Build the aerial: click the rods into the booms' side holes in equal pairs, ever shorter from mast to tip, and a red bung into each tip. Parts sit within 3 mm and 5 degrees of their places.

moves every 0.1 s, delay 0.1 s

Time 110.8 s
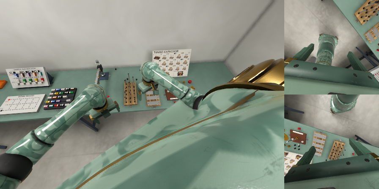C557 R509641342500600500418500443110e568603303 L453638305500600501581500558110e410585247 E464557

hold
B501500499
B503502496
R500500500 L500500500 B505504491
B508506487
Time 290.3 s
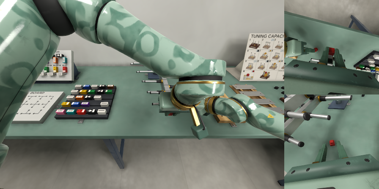C543 R550595342457558569585501553032e620557248 L526578310501594535400500501018e461501309 E517543

R492509512
R496505506
hold
hold
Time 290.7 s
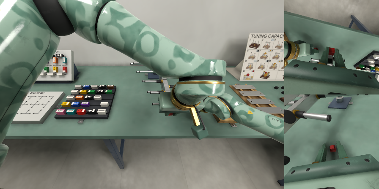C543 R547599348457558569585500553032e616559254 L526578310501594535400500501018e461501309 E517543

R500499499500500500468 L500499497500500500521
hold
hold
hold
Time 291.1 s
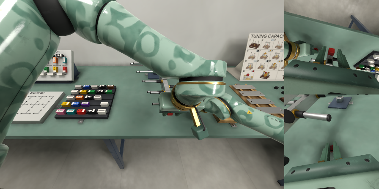C543 R547600348456558569585500553011e616559254 L526578310501594535400500501039e461501309 E517543

R500498498 L500498500
R504494493 L500490497
R508488487500501501500 L500480495501502500500
R513481478500500507500 L499476497503508499500
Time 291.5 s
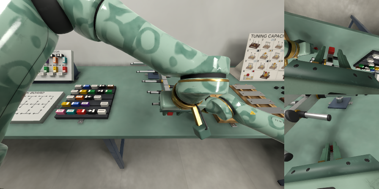C543 R547599347457558569585500553011e617559252 L527576309501594535400500501039e461500309 E517543

R517475472499500513500 L497477502505514498500
R516472472498500517500 L496479507506518498500
R510471476497499519500 L495481511506518498500
R504469480496499520500 L495483514507518497500
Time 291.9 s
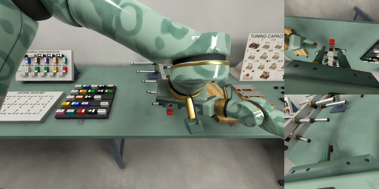C543 R554590337449551569584514552011e625556241 L526566310509591540402502518039e454495307 E517543

R499466484495499520500 L495484516507518496500
R494464489494498519500 L495486516507518496500
R489464494493498519500 L495487516507518495500
R484464501491498518500 L496487517507518495500
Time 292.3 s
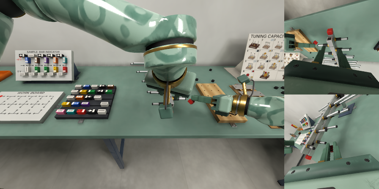C543 R553574329433538564574544551011e628554233 L524559317527585545412504547039e442494308 E517543

R480465507489498517500e494496519 L496488518507518495500
R478467512488498515500 L496488518507517494500
R477469515487499514500 L496489518507517494500e468512501
R475471518486500513500 L497489518507517494500
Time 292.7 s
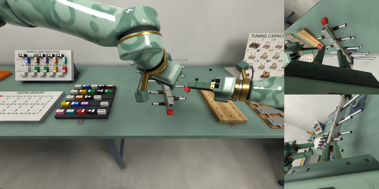C543 R545559333423531556559568544011e626552239 L522554325546577544427504569039e428498309 E517543

R474473519485500512500 L497489518508517493500
R472473520486500510500 L498490518508516493500
R471473519488501508500 L498491518508515493500
R477479511493501504500 L498492515506511495500
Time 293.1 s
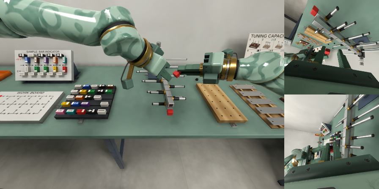C543 R534548341418528549546585527011e619549253 L521549333562568539447501585039e416505310 E517543

R485486503 L498494511503506497500
R494493500 L500497505
hold
hold
